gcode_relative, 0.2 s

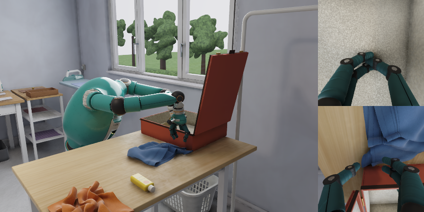R 633 -275 98, 4 10 -99, -88 48 2, 50, tips 0 -34 145, 12 33 146, -12 33 146. L 598 -64 18, 32 -18 -93, -49 -87 0, 0, tips 0 -5 139, 12 -2 145, -12 10 137. Base. Camera 909 -1606 624, -27 93 -25, 96 28 -1

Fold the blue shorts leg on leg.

T1 G91 G1 X20.1 Y-0.8 Z-7.8 A0.4 B0.7 C-0.4 S50.1
T2 G91 G1 X0.0 Y0.0 Z0.0 A0.0 B0.0 C0.0 S0.6
